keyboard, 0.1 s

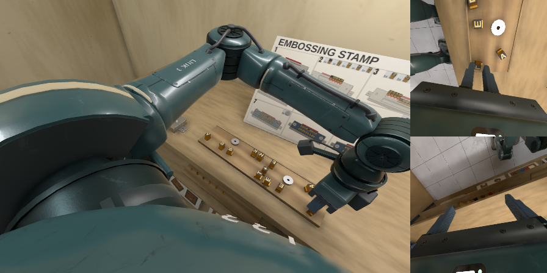R 438 184 -236, 0 100 0, -65 0 76, 110. L 257 388 154, 0 100 0, 84 0 54, 19. Base. Head 49 47. Camera 441, 0 73 68, 100 0 0

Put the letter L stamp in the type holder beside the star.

L> f4 j1
